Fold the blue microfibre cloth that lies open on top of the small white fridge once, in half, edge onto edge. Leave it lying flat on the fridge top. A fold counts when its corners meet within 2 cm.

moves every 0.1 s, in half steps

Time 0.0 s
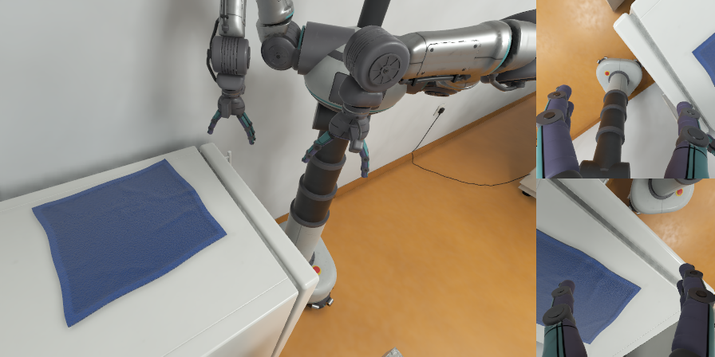C544 R487588374500600500598500481083t500450596i508549597m492549597e491497401 L535570334500600500402500519083t500550596i508451597m492451597e589523347

hold
R499500498500506500500t500501500i500499500m500499500 L507498501
R500500496500514500500t500501500i500500499m500500499 L518496506
R500500489500530500500t500503500i500498500m500498500 L538494513
R499504483499550498500t500511503i500492502m500492502 L558492519
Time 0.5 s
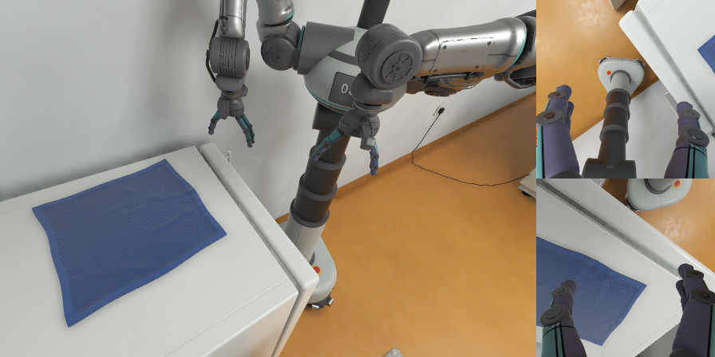C544 R487588372500600500594500465083t500452596i508548597m492548597e492497400 L540569336500600500402500519083t500550596i508451597m492451597e593521346

R499506477499570498500t500501500i500498500m500498500 L575488523
R499510470499584498500t500502499i500496500m500496500 L584486526
R497512467497592499500t500500498i500498499m500498499 L588486529
R497514467497594499500t500503499i500497499m500497499 L588486529
R497518467496596500500t500503500i500496500m500496500 L588486529
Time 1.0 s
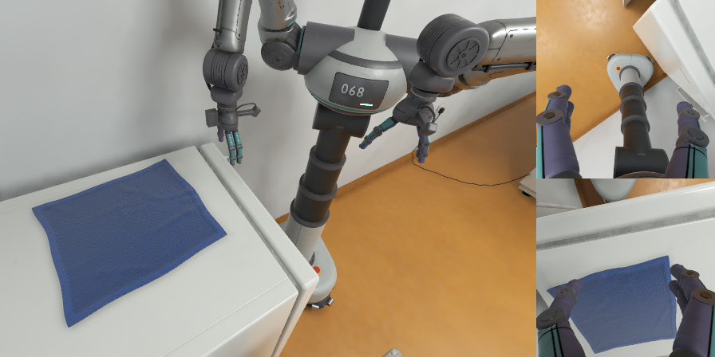C544 R486591364501600498540498408072t500458596i508541597m492541597e496499390 L563565343500600500402500519083t500550596i508451597m492451597e616518349

R497520467496596500500t500504500i500495500m500495500 L588486529
R497520467496596500500t500507500i500495500m500495500 L585488528
R499520466497596499500t500505500i500495500m500495500 L579488524
R499522466497594499500t500505500i500495500m500495500 L562490520
R498524468496594502500t500506500i500495500m500495500 L540494514
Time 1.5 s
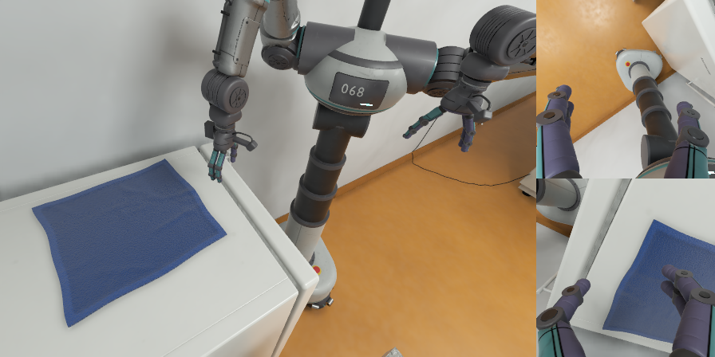C544 R485597355498600495454495411058t500465596i508534597m492534597e501505379 L583563349500600500402500519083t500550596i508451597m492451597e636521358

R498526468497596503500t500508500i500495500m500495500 L520496507
R497526467497596503500t500508500i500495500m500495500 L508498503
R496528465496596502500t500507500i500493500m500493500
R497528467498596501500t500506500i500495500m500495500
R499530466499596503500t500506500i500493500m500493500
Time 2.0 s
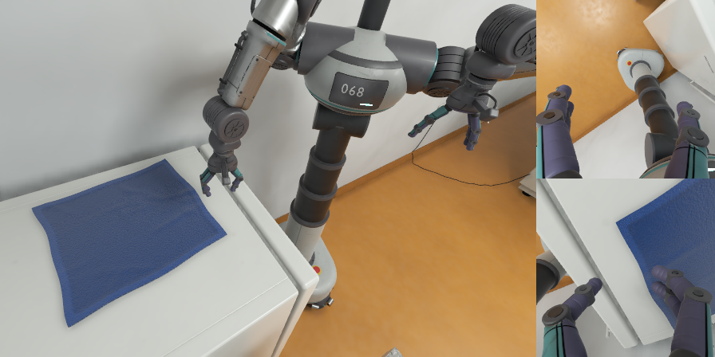C544 R484605346492600499402492480040t500475596i508527597m492527597e511515368 L584562349500600500402500519083t500550596i508451597m492451597e639522360

R499530466500594504500e527550467
R499530466500594504500t500505500i500495500m500495500e505544474
R497532467499596503500i500495500m500495500e495544476
R496530469501590502500t500506498i500496499m500496499e493544479
R497526473501576502500t500517494i500487497m500487497e495540483
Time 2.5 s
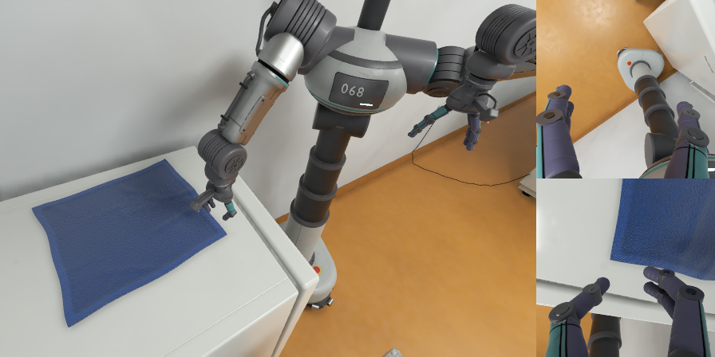C544 R483613337492599507420489558026t500482595i508519596m492519596e514527360 L584562349500600500402500519083t500550596i508451597m492451597e639522360

R499520481501558502500t500501500i500499500m500499500e493530488
R497512488501538502500t500496502i500501501m500501501
R498506494500520500500
hold
R502500499500502500500t500498500
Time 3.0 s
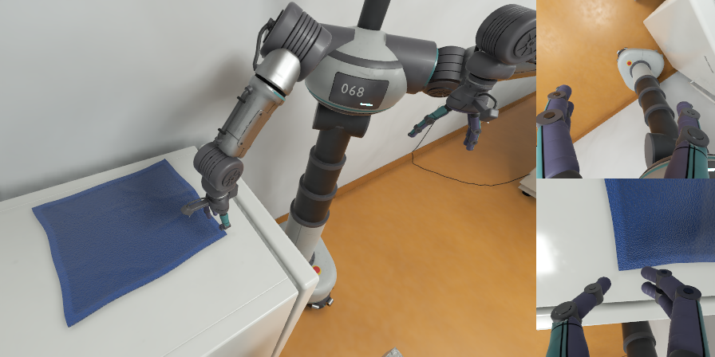C544 R483615335493599509436489576025t500482596i508518597m492518597e513532358 L584562349500600500402500519083t500550596i508451597m492451597e639522360

hold
hold
hold
R500508500
R503520501
R504536500
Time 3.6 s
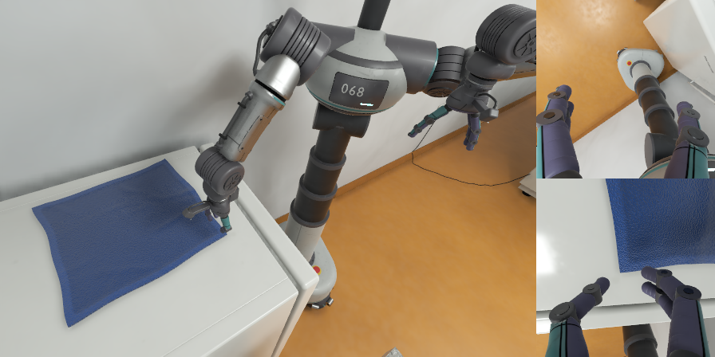C544 R484620334493599509436488576026t500481596i508518597m492518597e513535357 L584562349500600500402500519083t500550596i508451597m492451597e639522360

R503544501
R500550500
R500548500500502500500
R502540499
R501528502
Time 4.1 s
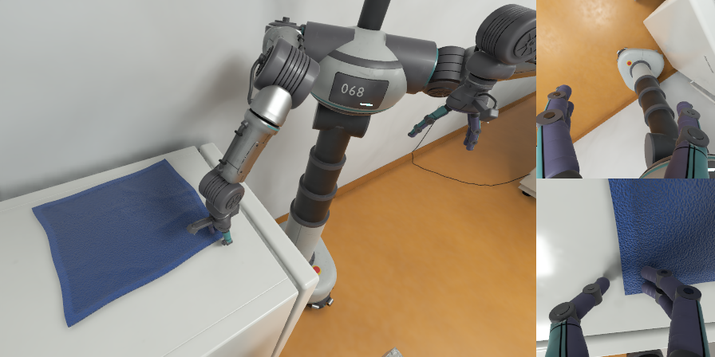C544 R484630334493599509437488577026t500481596i508518597m492518597e511543356 L584562349500600500402500519083t500550596i508451597m492451597e639522360

R500514500
hold
R499506503500500500500
Ri500499500m500499500
hold
Rt500500501i500498500m500498500
R497506503t500501500
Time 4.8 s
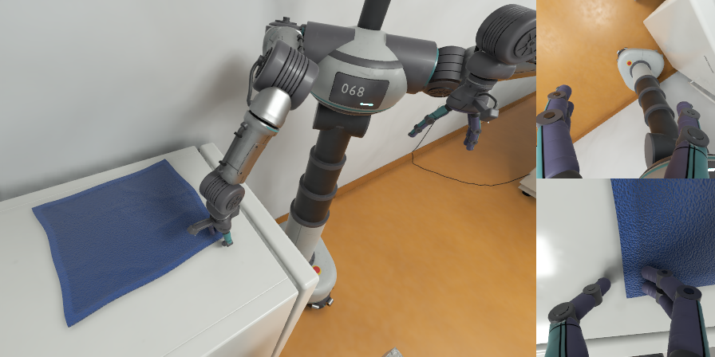C544 R484631334493599508437489577026t500482595i508519597m492519597e510544356 L585562349500600500402500519083t500550596i508451597m492451597e639522360

R496504506t500505499i500495499m500495499
R494504507503500501500t500510498i500492498m500492498
R494504507500500500500t500507498i500494498m500494498
R494500507491500493500t500508498i500493498m500493498
R496498506483500485500t500506499i500493499m500493499
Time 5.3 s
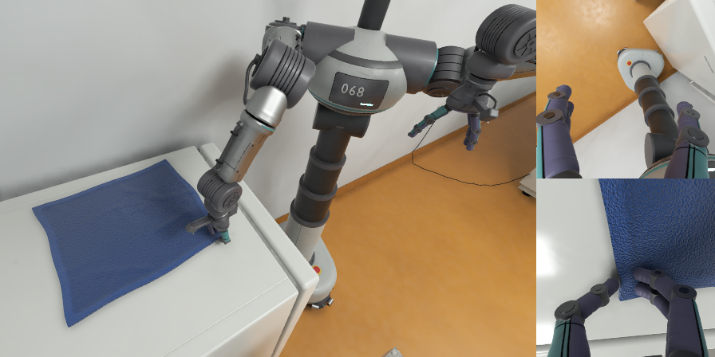C544 R483631335495600506437492577011t500490593i508512595m492512595e508543356 L585562349500600500402500519083t500550596i508451597m492451597e639522360

R498498505479500481500t500505499
R497498503477500481500t500505499i500495499m500495499
R497498503478500483500t500504499i500495499m500495499
R496498506480500482500t500504499i500495499
R496498506482500483500m500496499
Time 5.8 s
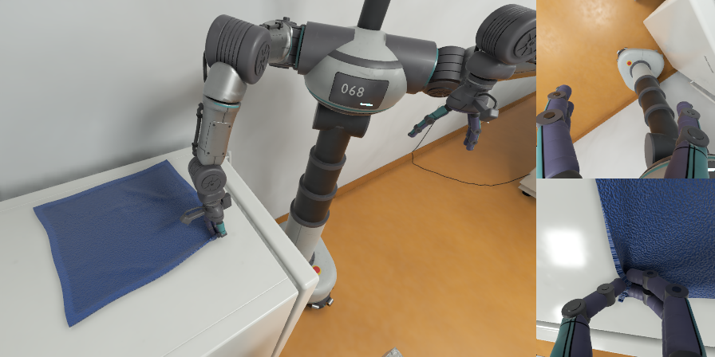C544 R482630336511599487438517576000t500495593i508506594m492506594e489537362 L584562349500600500402500519083t500550596i508451597m492451597e639522360

R496500506486500486500
R497500503490500491500t500505498i500496499m500496499
R499500503494500496500
Ri500496499
R502498499m500496499
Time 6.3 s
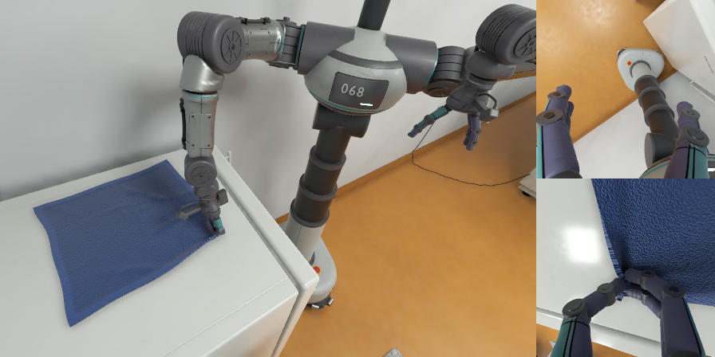C544 R482630337517596479439528574000t500495593i508505595m492505594e480538366 L584562349500600500402500519083t500550596i508451597m492451597e639522360

R511488500499500498500t500506498
R522480500
R540482498i500495498
R555488497t500506497m500495498
R553492498i500494498
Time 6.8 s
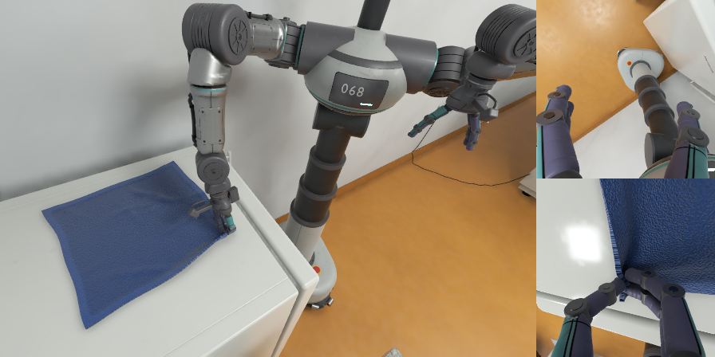C544 R490627336518596478439528574000t500495594i508505595m492505595e483534366 L584562349500600500402500519083t500550596i508451597m492451597e639522360

R542496498
R523498499
hold
R502498499t500507497
hold
hold
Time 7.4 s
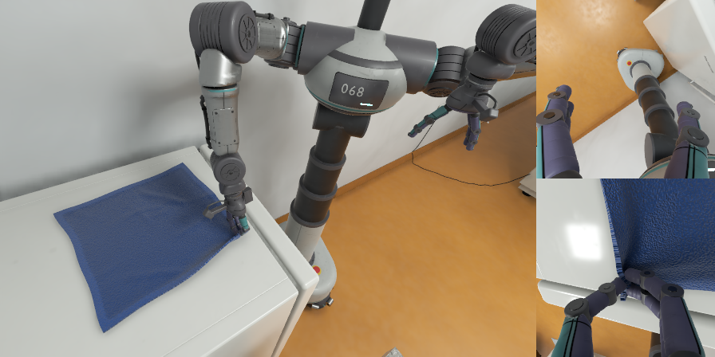C544 R496626336518596478439528574000t500495594i508505596m492505595e486533365 L584562349500600500402500519083t500550596i508451597m492451597e639522360

R499490503503500503500m500494498
R497474503508500508500
R494452507511500511500
R488432514516498513500
R482414520520500518500i500493498
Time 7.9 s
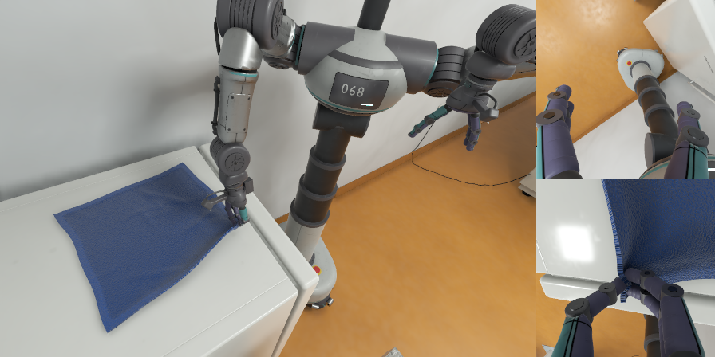C544 R494617338512598486437518576000t500495594i508505596m492505595e498524364 L584562349500600500402500519083t500550596i508451597m492451597e639522360

R477404527521500519500
R468404537521500519500i500493497
R460412545520500518500t500508497m500494498e545454536
R451426555517500515500e517458536
R444442564514500512500e497464536
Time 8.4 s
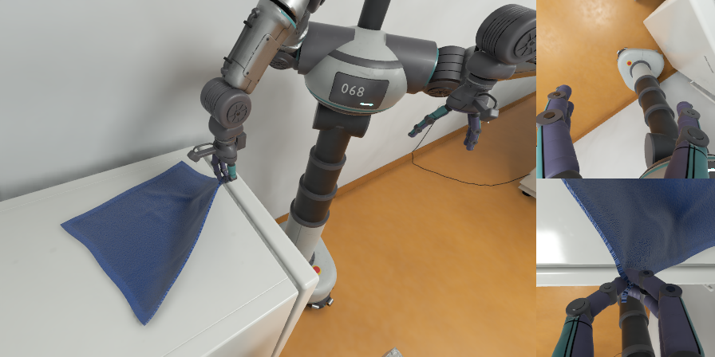C544 R485593348495600504436494577000t500496595i508504596m492505596e515510372 L584562349500600500402500519083t500550596i508451597m492451597e639522360

R437464572t500508496i500493497m500493497e470470532
R433488578499500498500m500492497e443474530
R431512578492500492500e417482530
R432532576490500491500
R437550572489498489500i500492497
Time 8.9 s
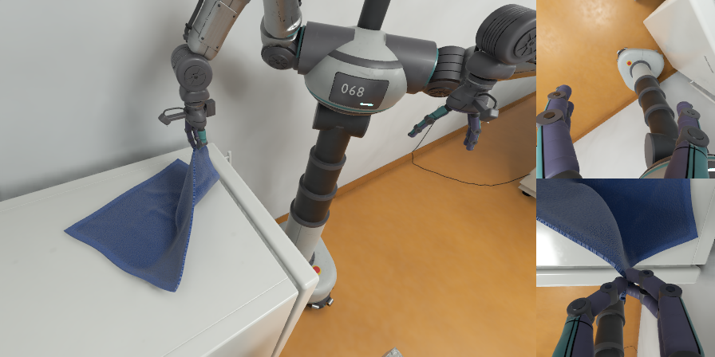C544 R467592368497600503436496577000t500496595i508504596m492504596e498504381 L584562349500600500402500519083t500550596i508451597m492451597e639522360

R443560567486498488500
R452562557487500490500
R460558545491500493500i500492496
R474544530493500494500
R486528519
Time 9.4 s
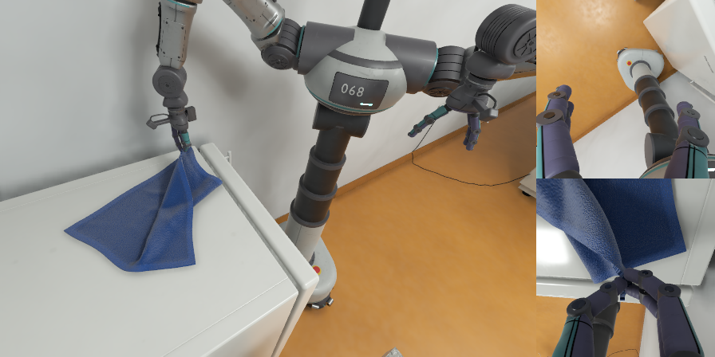C544 R456607382506600493436509576000t500496595i508504596m492504596e472512393 L584562349500600500402500519083t500550596i508451597m492451597e639522360

R495512509
hold
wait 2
R500500500
hold
R497500503500498500500
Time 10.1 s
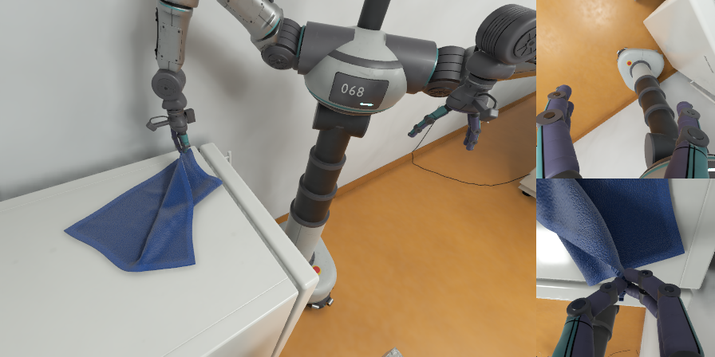C544 R455609383506600493436510576000t500496595i508504596m492504596e470514394 L584562349500600500402500519083t500550596i508451597m492451597e639522360

R489500511500496500500
R481508521500490500500
R472524531500486500500
R469536535500482500500
R471544536500480500500
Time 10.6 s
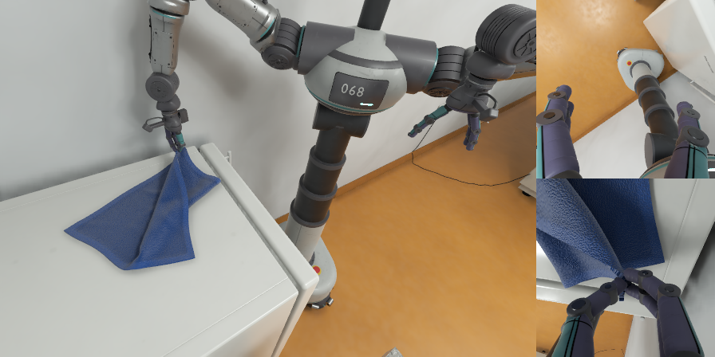C544 R449615390507600493427510568000t500496595i508504596m492504596e465518399 L584562349500600500402500519083t500550596i508451597m492451597e639522360

R474548532500480500500
R477552529500482500500
R482546520500484500500
R489536511500488500500
R495522504500492500500
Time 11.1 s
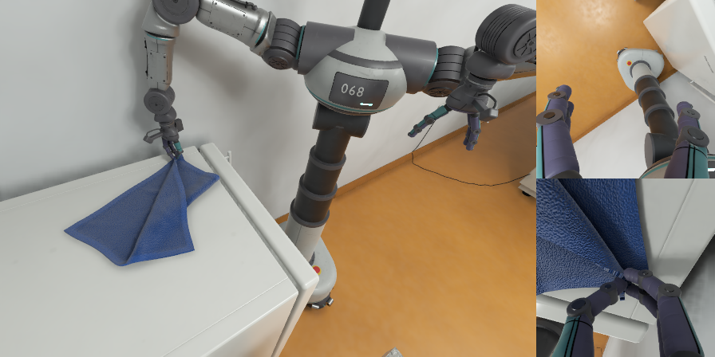C544 R445626396508599494418510557000t500496595i508504596m492504596e457530403 L584562349500600500402500519083t500550596i508451597m492451597e639522360

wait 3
Rt500507496i500494497m500494497
Rt500501499i500500499m500500499
Rt500494501i500506500m500506500
Rt500492501i500508500m500508500
Rt500491502i500508501m500508501
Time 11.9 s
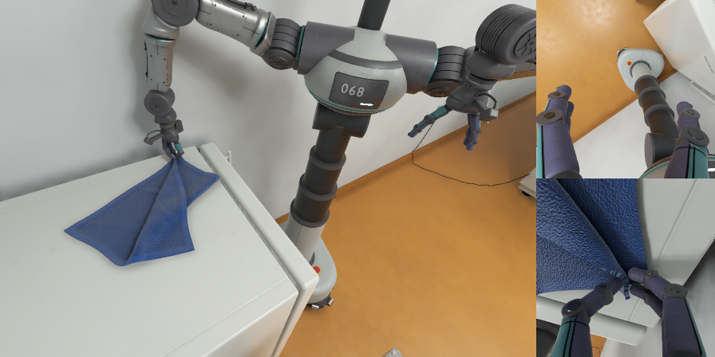C544 R445627396508599494418510556008t500490596i508509596m492509596e457531403 L584562349500600500402500519083t500550596i508451597m492451597e639522360

Rt500495501m500505501
Rt500498500i500502500
hold
R497498503t500497500i500503500m500503500
R492494506t500497500
R491482504t500497500
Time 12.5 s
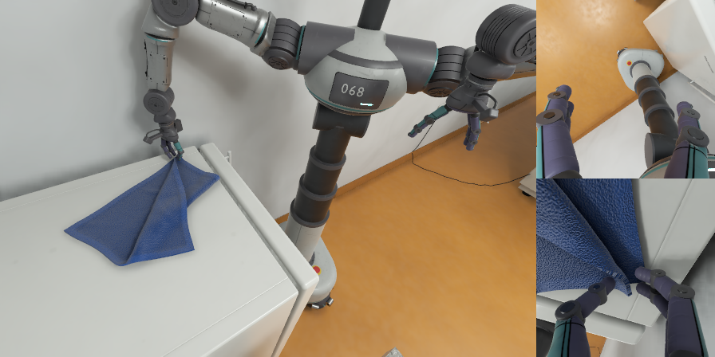C544 R444626396508600495418510556018t500485596i508514597m492514597e457530404 L584562349500600500402500519083t500550596i508451597m492451597e639522360

R495466498t500496500i500504500m500504500
R507450475501490502500
R522434439500474506500
R537438407499458509500
R547456388500448511500
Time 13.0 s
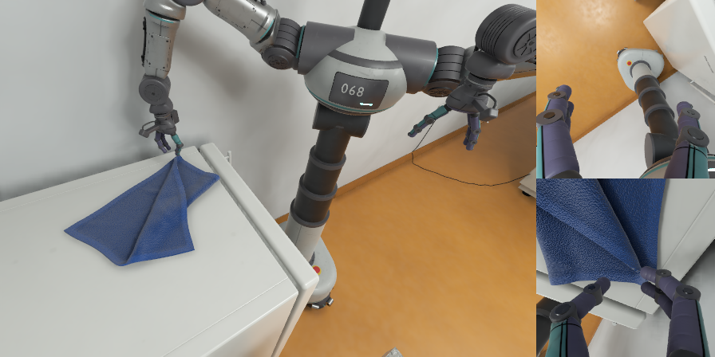C544 R447613385505600496409506541025t500481596i508518597m492518597e465519395 L584562349500600500402500519083t500550596i508451597m492451597e639522360

R552478379501442513500
R552494375501442513500
R552508375501442513500
R553520376501442513500
R553532381501442513500
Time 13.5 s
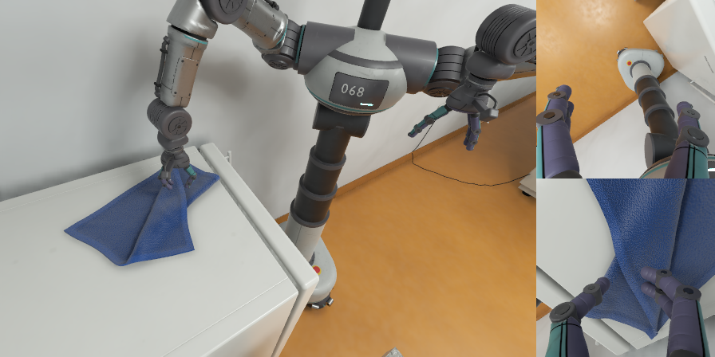C544 R460612352495600497401495489026t500481596i508518597m492518597e482521373 L584562349500600500402500519083t500550596i508451597m492451597e639522360

R549542387500444511500
R540542408499456509500
R528534437500476504500
R516522465
R505510487
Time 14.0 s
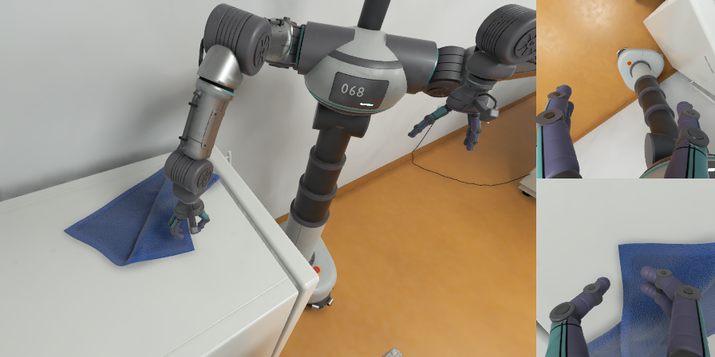C544 R469622330490599496410489458026t500481596i508518597m492518597e491535361 L584562349500600500402500519083t500550596i508451597m492451597e639522360

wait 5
R498498501
hold
R498498501
hold
hold
hold
L500502500
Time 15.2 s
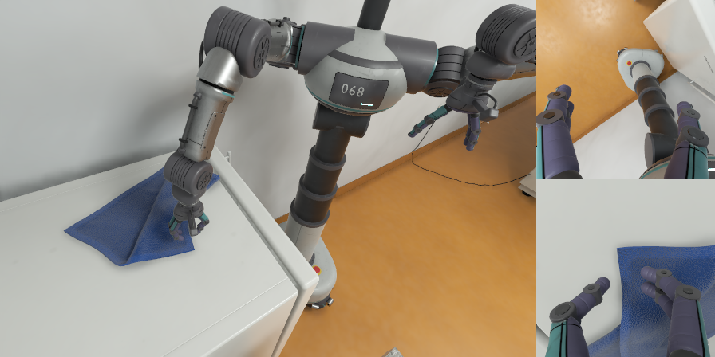C544 R469622330490599495410489459026t500481596i508518597m492518597e491535361 L584562349500600500402500519083t500550596i508451597m492451597e639522360

Re497500503 L500506500e500508500
L500510500e500514500
Re500502506 L500514500e500520500
R500496500e502502506 L500520500e500522500
Re503502507 L500524500e500524500
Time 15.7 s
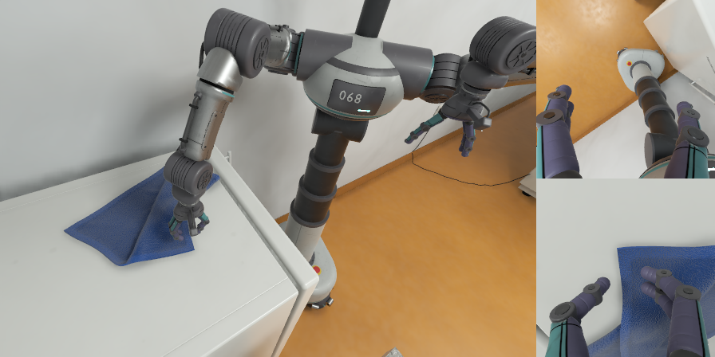C544 R469621330490599495410489459026t500481596i508518597m492518597e491536362 L584567349500600500402500519083t500550596i508451597m492451597e639526360

Re503504507 L501528502e500528500
Re504506509 L501532502e500534500
Re505508511 L500536500e500536500
Re507510512 L500538500e500538500
Re507512512 L500540500e500540500
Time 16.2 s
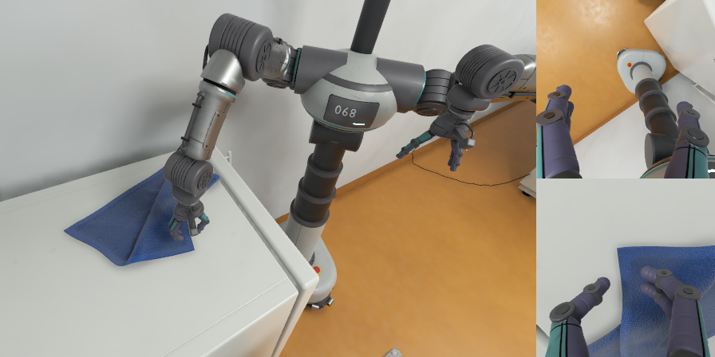C544 R469622330490599495410489459026t500481596i508518597m492518597e492538365 L584576349500600500402500519083t500550596i508451597m492451597e639535360

Re506512515 L500542500e500542500
Re506514515 L500542500e500542500
Re506514515 L501544502e500544500
Re506516515 L501544502e500544500
Re506518515 L500544500e500544500
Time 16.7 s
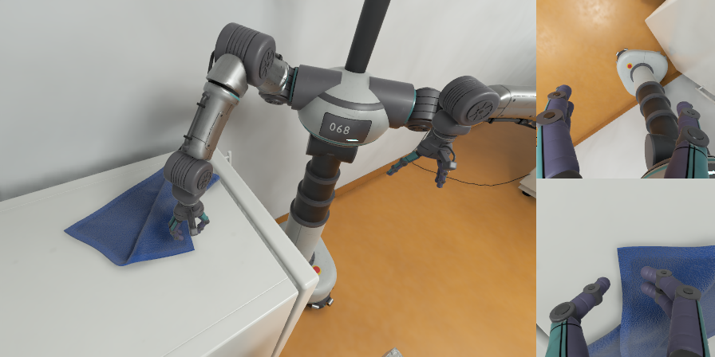C544 R469621330490599495410489459026t500481596i508518597m492518597e494542368 L585588349500600500402500519083t500550596i508451597m492451597e639546360

Re506518515 L500544500e500544500
Re506518515 L500542500e500542500
Re506520515 L500540500e500540500
Re506522515 L500538500e500540500
Re506522515 L501536502e501540502
